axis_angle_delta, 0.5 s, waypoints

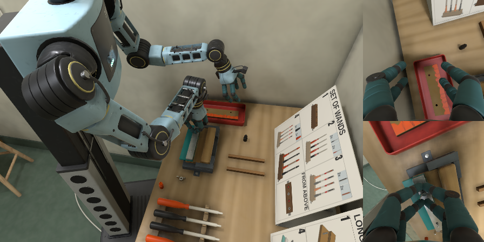R 347 76 67, 0 0 -100, 77 -63 0, 0, tips 18 -8 130, 19 5 130, -19 8 130, -19 -5 130. L 544 190 130, 43 -14 -89, -53 -84 -12, 66, tips 19 41 131, 19 -41 131, -19 -41 131, -19 41 131. Base. Camera 275 -602 837, 1 69 -73, 99 -10 -7

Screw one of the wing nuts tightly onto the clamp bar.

right position: 0.0 0.0 0.0; rotation: 0.00 0.00 1.00 6.4; thumb: 0.0 0.2 -0.1; index: 0.0 -0.2 -0.1; middle: 0.0 -0.4 -0.1; ring: 0.0 0.1 -0.1
left position: 0.0 0.0 0.0; rotation: 1.00 0.04 -0.01 0.1; index: 0.0 -0.1 0.0; middle: 0.0 -0.1 0.0; ring: 0.0 0.0 0.0
base: 0.1 0.1 0.0
